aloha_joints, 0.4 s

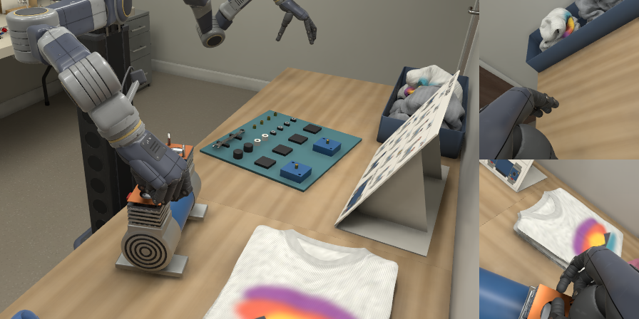R joints 75 89 -87 39 114 -76 -44, 470 -606 956, -17 15 -98, 98 14 -14, 1, tips 17 34 106, 19 56 108, 6 45 63, -10 43 56, -22 42 51. L joints 93 47 -52 116 50 -98 5, 374 447 975, 0 0 -100, -97 -26 0, 96, tips 15 12 123, 21 -106 124, 4 -106 125, -13 -107 122, -28 -104 102. Torso joints 556. Base. Camera 847 -1200 1425, -32 81 -49, 92 40 5
[1.622, 0.818, -0.900, 2.022, 0.868, -1.708, 0.086, 1.00, 0.015, 0.012, 0.123, 0.021, -0.106, 0.124, 0.004, -0.106, 0.125, -0.013, -0.107, 0.122, -0.028, -0.104, 0.102, 1.307, 1.548, -1.520, 0.675, 1.982, -1.332, -0.765, 0.01, 0.017, 0.034, 0.106, 0.019, 0.056, 0.108, 0.006, 0.045, 0.063, -0.010, 0.043, 0.056, -0.022, 0.042, 0.051, 0.556, 0.000, 0.000, 0.000]

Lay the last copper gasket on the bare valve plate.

[1.620, 0.818, -0.901, 2.022, 0.867, -1.708, 0.087, 1.00, 0.015, 0.012, 0.123, 0.021, -0.106, 0.124, 0.004, -0.106, 0.125, -0.013, -0.107, 0.122, -0.028, -0.104, 0.102, 1.306, 1.535, -1.519, 0.672, 1.974, -1.322, -0.772, 0.00, 0.018, 0.039, 0.103, 0.019, 0.052, 0.105, 0.007, 0.045, 0.063, -0.010, 0.043, 0.056, -0.022, 0.041, 0.052, 0.556, 0.000, 0.000, 0.000]
